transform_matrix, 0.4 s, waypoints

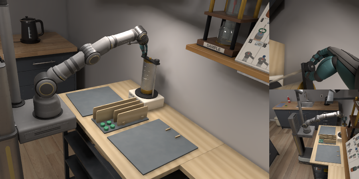R 697 55 1169, 27 2 -96, 69 69 21, 31, tips 12 17 105, 20 59 105, 6 61 105. Base. Camera -255 -1155 1663, 54 72 -44, 82 -56 8
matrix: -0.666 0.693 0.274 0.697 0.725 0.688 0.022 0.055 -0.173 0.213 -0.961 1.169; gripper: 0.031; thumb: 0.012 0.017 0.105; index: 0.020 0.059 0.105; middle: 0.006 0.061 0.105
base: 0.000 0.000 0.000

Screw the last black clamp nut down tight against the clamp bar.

matrix: -0.474 0.838 0.270 0.696 0.873 0.486 0.021 0.056 -0.114 0.246 -0.963 1.168; gripper: 0.029; thumb: 0.013 0.018 0.105; index: 0.020 0.057 0.105; middle: 0.006 0.060 0.105
